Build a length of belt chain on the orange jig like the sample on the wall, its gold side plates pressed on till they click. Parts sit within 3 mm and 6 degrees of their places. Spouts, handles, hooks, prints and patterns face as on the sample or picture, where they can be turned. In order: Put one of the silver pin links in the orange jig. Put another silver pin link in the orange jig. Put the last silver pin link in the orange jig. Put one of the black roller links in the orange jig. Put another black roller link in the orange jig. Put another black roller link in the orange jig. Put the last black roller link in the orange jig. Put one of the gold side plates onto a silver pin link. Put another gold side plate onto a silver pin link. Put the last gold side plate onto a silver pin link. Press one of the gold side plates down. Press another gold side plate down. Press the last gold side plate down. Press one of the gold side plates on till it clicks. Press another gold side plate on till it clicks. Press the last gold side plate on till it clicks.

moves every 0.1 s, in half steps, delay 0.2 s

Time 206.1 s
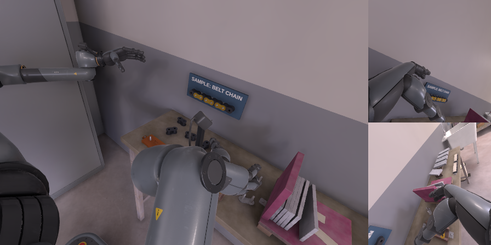C537 R536575320535537586584529454096t517487622i529606624m506607625r482607621e485585210 L448564438583519447444539427096t517513622i529394624m506393625r482393621e323579397

hold
R500494500 L500494500
R500480500e502482501 L500480500e500480500
R500464500e500464500 L500464500e500464500
R500454500e500456500 L498454499e500456500
R498454499e500456500 L498454499e500456500
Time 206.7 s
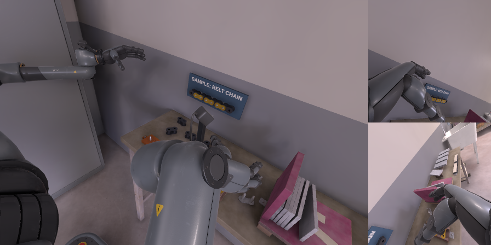C537 R536571320535537586584529454096t517487622i529606624m506607625r482607621e486583210 L448561438583519447444539427096t517513622i529394624m506393625r482393621e323577397

R500462500e497458498 L500462500e500460500
R500478500e495470497 L500478500e500472500
hold
L500500500
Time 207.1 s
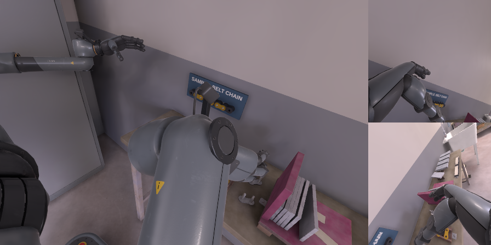C537 R536562320535537586584529454096t517487622i529606624m506607625r482607621e486573210 L448552438583519447444539427096t517513622i529394624m506393625r482393621e323567397

hold
hold
hold
hold
Rr501494501
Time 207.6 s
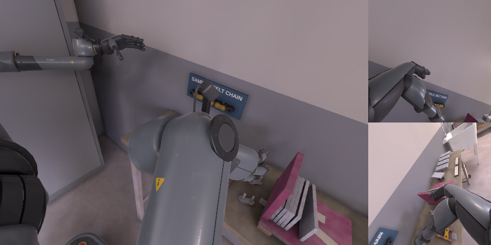C537 R536562320535537586584529454096t517487622i529606624m506607625r482607621e485572210 L448552438583519447444539427096t517513622i529394623m506393625r482393621e322566397

Rr503467498
Rr505439475
Rr504446454
Rr502471452
Rr500493471
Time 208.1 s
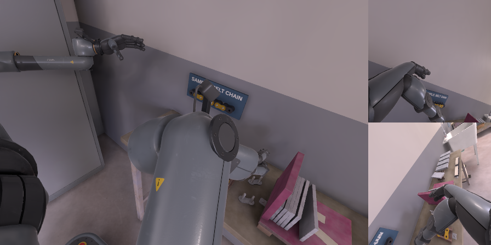C537 R536562320535537586584529454096t517487622i529606624m506607625r486556608e485572210 L448552438583519447444539427096t517513622i529394623m506393625r482393621e322566397

hold
Rr500500496
hold
R498500503503500502500
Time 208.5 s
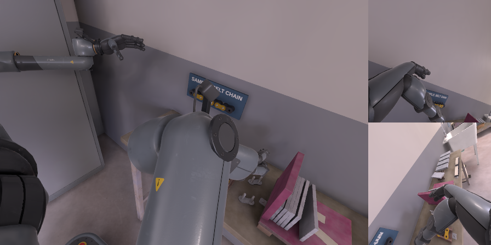C537 R536562320535537586584529454096t517487622i529606624m506607625r487540568e485572210 L448552438583519447444539427096t517513622i529394623m506393625r482393621e322566397

R493500507506498506500
R488502511510496511500
R485502517515494517500e500502500
R480500521521492523500e498502499
R472498525525492528500e502506504
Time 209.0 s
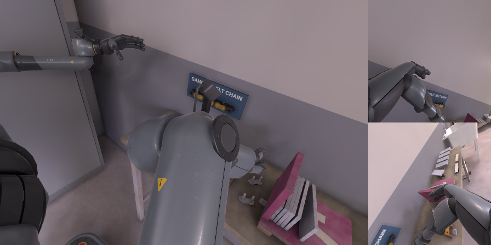C537 R534562321532535588583535456096t517487622i529606623m506607625r487540567e486573210 L448552438583519447444539427096t517513622i529394623m506393625r482393621e322566397

R468494529529492532500e503508502
R465490530533490537500e501510506
R462484531536490544500e502512504
R459478531541490552500e503512507
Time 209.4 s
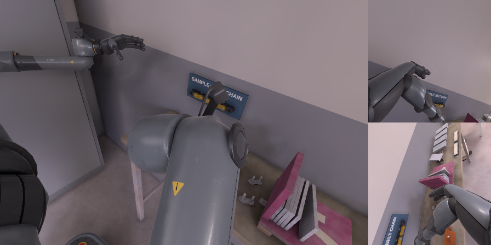C537 R528561327520523595575559470096t517487622i529606623m506607625r487540567e486574211 L448551438583519447444539427096t517513622i529394623m506393625r482393621e322566397

R458468530545490556500e501514506
R460458527548492563500e502516508
R462448523548492570500e505516510
R468438518548492577500e506516509
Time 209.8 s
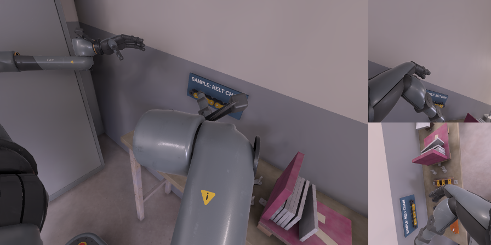C537 R519556334509498600547588497096t517487622i529606623m506607625r487540567e487576212 L448552438583519447444539427096t517513622i529394623m506393625r482393621e322566397

R478432510550492583500e504518509
R488426504551490588500e503520511
R502420497549490595500e506520513
R519420488550490602500e504520512
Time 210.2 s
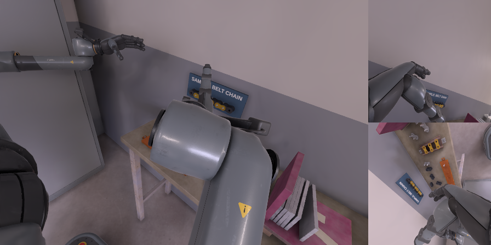C537 R512541338515469594490594533096t517487622i529606623m506607625r487540567e488579214 L448552438583519447444539427096t517513622i529394623m506393625r482393621e322566397

R535424482546488607500e506522513
R547430478544486610500e507522516
R557440477542482614500e507522516
R559456480537476618500e507520516
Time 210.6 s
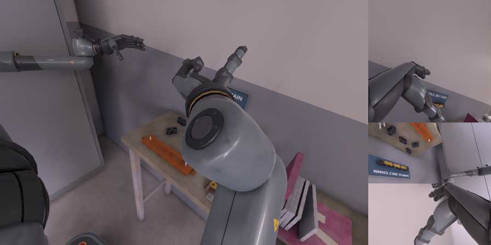C537 R516524335538458582430544556096t517487622i529606623m506607625r487540567e490583217 L448552438583519447444539427096t517513622i529394623m506393625r482393621e322566397

R554474489534470620500e507518516
R553488502530468618500e511520521
R562502522527478604500e518520528
R578520544519502575500e528522541
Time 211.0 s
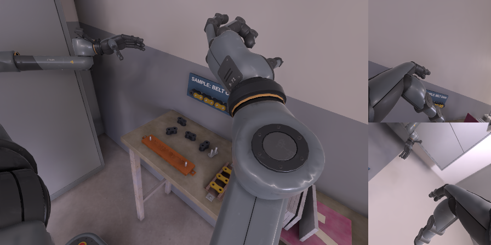C537 R529514331554480582420456542096t517487622i529606623m506607625r487540567e491586220 L448551438583519447444539427096t517513622i529394623m506393625r482393621e322566397

R584540562501526540500
R573554569480538513500e535522557
R555560567466538498500e533516556
R533568568456530491500e533510553
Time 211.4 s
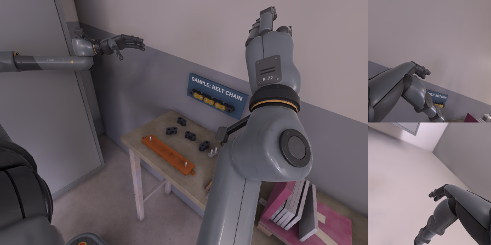C537 R545519340558502581459415532096t517487622i529606623m506607625r487540567e497590228 L448552438583519447444539427096t517513622i529394623m506393625r482393621e322566397

R520570567449522487500e533506553
R506572565444514484500e530500550
R492574561443506481500e527496547
R481578557441498482500e525496546
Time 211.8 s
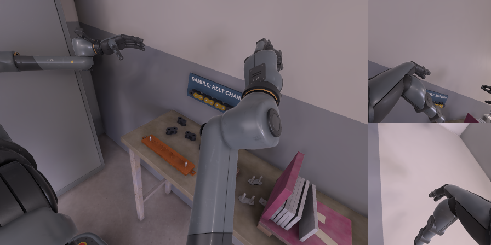C537 R555534354575521562467431564096t517487622i529606623m506607625r487540567e505592240 L448552438583519447444539427096t517513622i529394623m506393625r482393621e322566397

R473588551439490488500e522494547
R467604545440482502500e519492538
R465618533450480523500e512494526
R465618518462484538500e506500513
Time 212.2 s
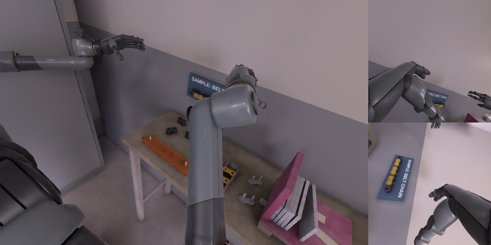C537 R552553366579536549460470586096t517487622i529606623m506607625r487540567e510592251 L448552438583519447444539427096t517513622i529394623m506393625r482393621e322566397

R468606506473492547500e501502506
R471592498481498549500e498502499
R471580494485500547500e496504495
R474566493486500541500e497504498
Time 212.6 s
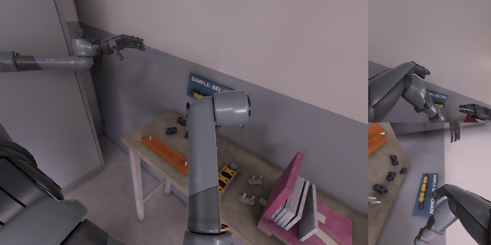C537 R544579371560568542454486588096t517487622i529606623m506607625r487540567e511592255 L448552438583519447444539427096t517513622i529394623m506393625r482393621e322566397

R478550493490502534500e497502498
R482536496493502526500e498502496
R486526496494502517500
R492514497496502510500
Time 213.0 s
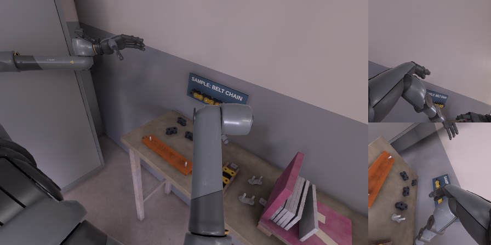C537 R538595369536587534460482590096t517487622i529606623m506607625r487540567e511592254 L448552438583519447444539427096t517513622i529394623m506393625r482393621e322566397

hold
hold
hold
hold
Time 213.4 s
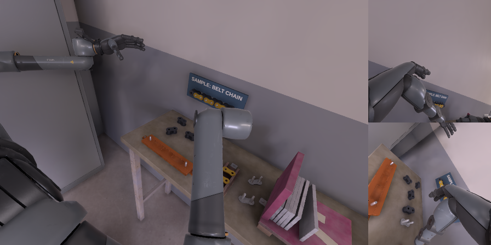C537 R535599369529591531463481591096t517487622i529606623m506607625r487540567e510593254 L448552438583519447444539427096t517513622i529394623m506393625r482393621e322566397

R506506506t500502501i500498501m500498500
R511514512t500507502i499493501m500492500
R513518513t500511502i499489501m500488500
R514518516t500511501i499488500m500488500
R512516515t500512500i499489500m500488500
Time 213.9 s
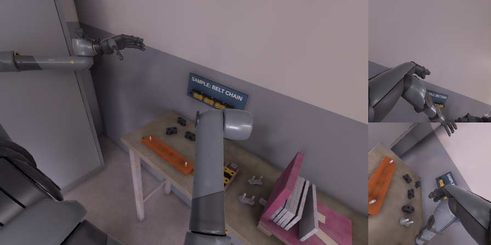C537 R537601370529591531463481591093t517491623i528600625m506602625r487540567e511593255 L448552438583519447444539427096t517513622i529394623m506393625r482393621e322566397

R512518515t500510500i499488500m500488500
R512518515t500510500i499488500m500488500
R513518513t500511500i499488500m500488500
R515518514t500510500i499488500m500488500
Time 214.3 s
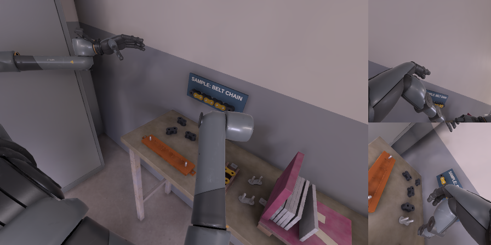C537 R540605374529591531463481591063t517506624i527585625m506586625r487540567e511594258 L448552438583519447444539427096t517513622i529394623m506393625r482393621e322566397

R514516516t500509500i499488500m500488500
R510520514t500509500i499494500m500493500
R511520512500498500500t500510500i500495500m500495500
R511520512496498502500t500501499
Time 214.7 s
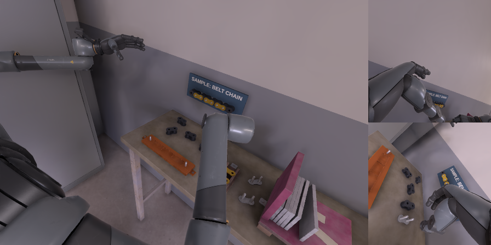C537 R543609377529591531463481591036t517518624i526570625m506571625r487540567e511595261 L448552438583519447444539427096t517513622i529394623m506393625r482393621e322566397

R511520512494500506500t500505499i500495499m500495499r500500498
R511520512493500507500t500503500i500499500m500498500r500500499
R510522511491500506500t500505500i500498500m500499500
R510522511490500508500t500501500i500502500m500501500r500500501
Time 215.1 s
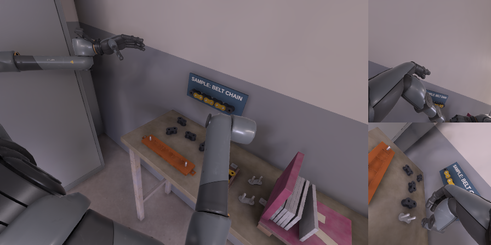C537 R546614380525593528463483591024t517525623i525565624m506566624r487540566e512595266 L448552438583519447444539427096t517513622i529394623m506393625r482393621e322566397

R508524510490500508500t500501500i500501500
R510522511490500508500
R508522510490500508500
R508522510492500509500
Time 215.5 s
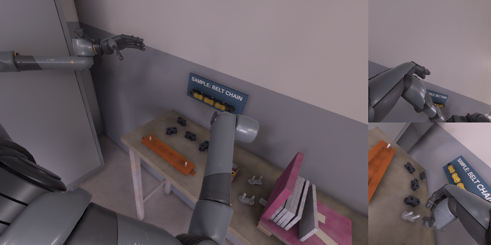C537 R548619382520596521463487592023t517527623i525566625m506566624r487540567e513594271 L448552438583519447444539427096t517513622i529394623m506393625r482393621e322566397

R507520507493500507500
R504512505495500504500
hold
hold
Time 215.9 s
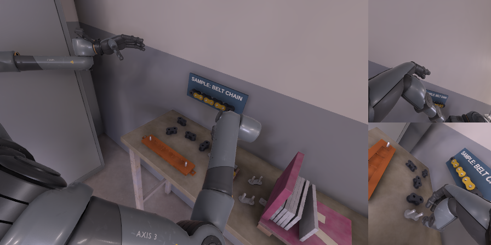C537 R549623383514598516464490593023t517527624i525566625m506566624r487540567e514593277 L448552438583519447444539427096t517513622i529394623m506393625r482393621e322566397

hold
hold
R498510503
R496520507499500502500
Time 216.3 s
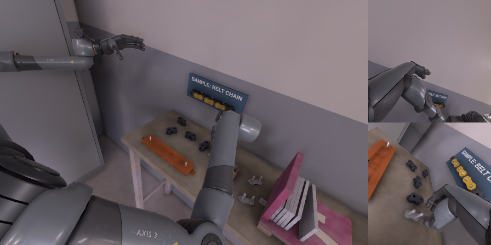C537 R549624383514598515464491593023t517527624i525566625m506566624r487540567e514593277 L448552438583519447444539427096t517513622i529394623m506393625r482393621e322566397

R499526509490500508500
R504528509482500517500
R505530508481498519500
R504530505483500515500
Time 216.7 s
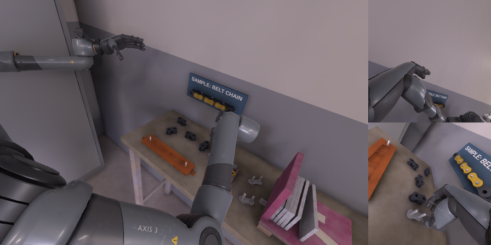C537 R549628385510599510464494593023t517527624i525566625m506566624r487540567e513593280 L448551438583519447444539427096t517513622i529394623m506393625r482393621e323566397

R501528503490500508500
R500522500496500502500t500503500i500497500m500498500
R499514497t500505500i500495500m500496500
Ri500495500m500496500
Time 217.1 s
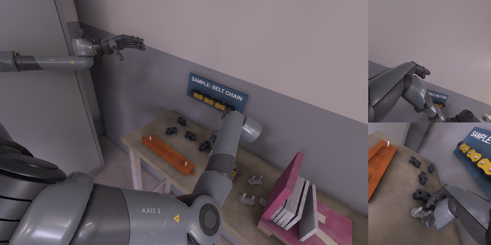C537 R549635385500600500464500593023t517527624i525566625m506566624r487540567e513591289 L448552438583519447444539427096t517513622i529394623m506393625r482393621e322566397

Rt500504500i500495500m500496500
Rt500504500i500495500m500496500
R500500500t499504500i499495500m500496500
Rt499504500i499494500m500495500
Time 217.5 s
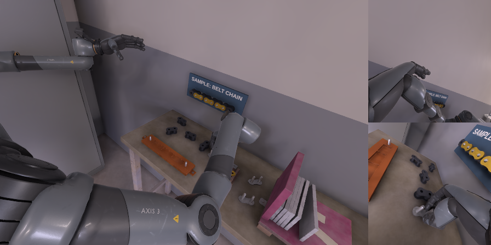C537 R549636385500600500464500593012t517533624i525560625m506562624r487540567e513592290 L448552438583519447444539427096t517513622i529394623m506393625r482393621e322566397

Rt500504500i499494500m500495500
Rt500505500m500495500
Rt500501500m500499500
Rt501505498i500497499m500499499r500500499
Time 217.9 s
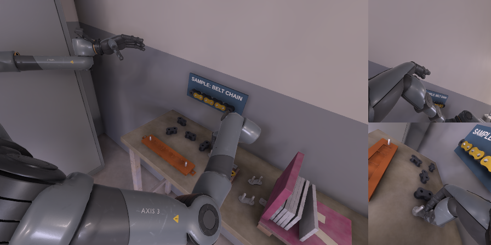C537 R549636385500600500464500593001t517537624i524554625m506556625r487540567e513592290 L448552438583519447444539427096t517513622i529394623m506393625r482393621e322566397

R500498500t501510497i500495498m500497498r500500497
R500482500t501512495i500494497m500495497
R497464501t501511496r500500497
R490448501t501511496i500495498m500494497r500500497
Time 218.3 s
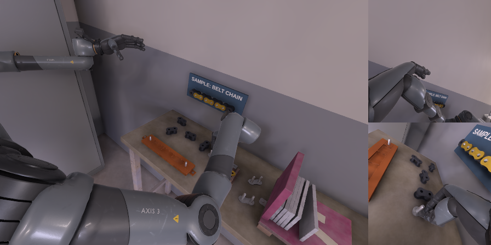C537 R549636385500600500464500593000t517539623i524552625m506556624r487540565e513592289 L448552438583519447444539427096t517513622i529394623m506393625r482393621e322566397

R484440499500502500500r500500497
R478448498508512498500r500500497
R469466497517524496500t501510497r500500497
R458478495519530496500
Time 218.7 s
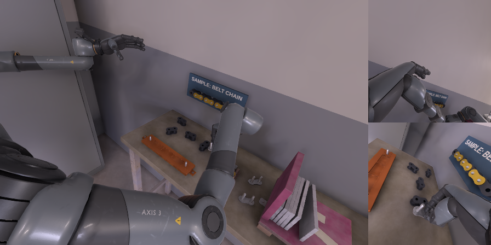C537 R547624385501600501466499594000t517539623i524551624m506556624r487540561e515589288 L448552438583519447444539427096t517513622i529394623m506393625r482393621e322566397

R451482495521530497500r500501498
R448486496521530497500
R447488498519530496500
R444490498519530496500m500493497r500501499
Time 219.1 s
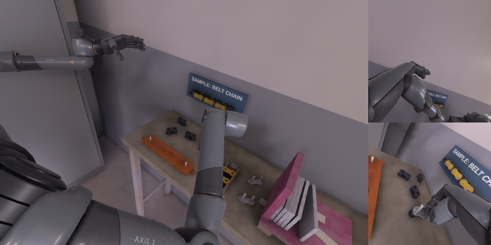C537 R538619385506599515487486598000t517539623i524551624m506556624r487541558e512596274 L448551438583519447444539427096t517513622i529394623m506393625r482393621e323566397

R444494498521530497500
R444496498522530495500
R444498498519530496500
R446500499513530499500
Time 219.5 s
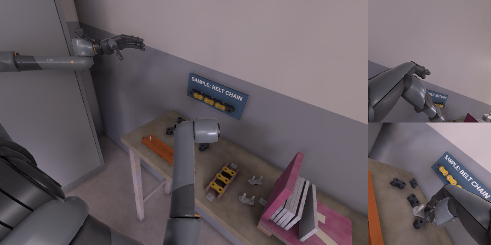C537 R526617385514595528509470595000t517539623i524551624m506556624r487542557e504605265 L448552438583519447444539427096t517513622i529394623m506393625r482393621e323566397

R448502500506532501500
R450502501496532507500
R448504503490530513500
R450508504486530515500
